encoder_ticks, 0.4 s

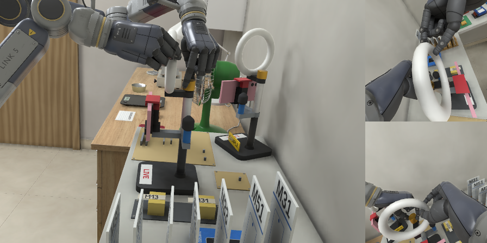R joints 11 49 -43 107 8 -70 87, 581 28 331, 46 73 -50, 89 -41 22, 8, tips 15 30 124, 15 61 125, 7 45 63, -10 43 56, -22 42 51. L joints 26 85 -60 60 89 -81 -24, 613 102 265, -6 -3 -100, -56 83 0, 3, tips 0 -35 124, 30 -60 125, 6 -45 69, -10 -42 61, -22 -41 55. Torso joints 585. Camera 733 -659 453, -15 92 -35, 98 20 9
2169,2603,1563,3261,2143,1251,3042,8,15,30,124,15,61,125,7,45,63,-10,43,56,-22,42,51,2348,3020,1365,2736,3059,1124,1779,3,0,-35,124,30,-60,125,6,-45,69,-10,-42,61,-22,-41,55,585

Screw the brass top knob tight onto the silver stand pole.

2169,2603,1563,3261,2143,1251,3042,0,17,43,121,17,49,122,7,45,63,-10,44,55,-21,41,51,2348,3020,1365,2735,3060,1125,1778,14,3,-26,124,25,-68,125,6,-45,69,-10,-42,61,-22,-41,54,585
